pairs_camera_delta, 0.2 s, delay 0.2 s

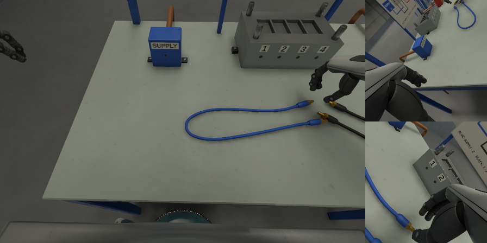R 374 -79 458, 12 48 87, -29 -82 49, 28, tips 15 26 125, 24 68 125, 6 69 125. L -413 -118 369, 0 51 86, -78 54 -32, 96, tips 15 12 123, 21 -104 125, 4 -107 125. Base. Head 1 59. Camera 420, 0 -52 -86

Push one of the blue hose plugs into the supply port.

R: position x=-7 y=+5 z=+15 rotation rx=+0.1 ry=-0.3 rz=-0.4 grip=-1 thumb thumb_x=-1 thumb_y=+0 thumb_z=-1 index index_x=+0 index_y=+0 index_z=+0 middle middle_x=+0 middle_y=+0 middle_z=+0 | L: position x=+0 y=+0 z=+0 thumb thumb_x=+0 thumb_y=+0 thumb_z=+0 index index_x=+0 index_y=-2 index_z=-1 middle middle_x=+0 middle_y=+0 middle_z=+0 | base forward=+0 left=+0 turn_left=+0.0 | head pan=-0.1 tilt=+0.0
